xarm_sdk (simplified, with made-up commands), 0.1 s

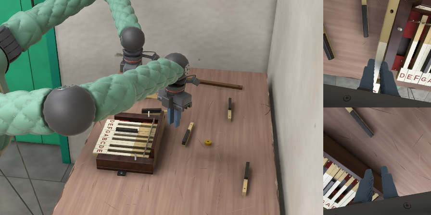R 759 43 136, 0 0 -100, 81 -58 0, 16. L 584 239 134, -2 1 -100, -3 -100 -1, 11. Base. Camera 892 -1284 1024, -11 84 -53, 99 13 1
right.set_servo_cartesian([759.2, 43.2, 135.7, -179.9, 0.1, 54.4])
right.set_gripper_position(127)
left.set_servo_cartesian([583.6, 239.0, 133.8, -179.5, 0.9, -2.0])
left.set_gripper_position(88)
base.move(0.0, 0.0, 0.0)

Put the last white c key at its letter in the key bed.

right.set_servo_cartesian([792.2, 57.1, 137.7, -180.2, -0.1, 64.4])
left.set_servo_cartesian([583.8, 198.2, 131.0, -180.1, 0.9, -1.5])
left.set_gripper_position(51)
base.move(0.0, -0.1, 0.0)
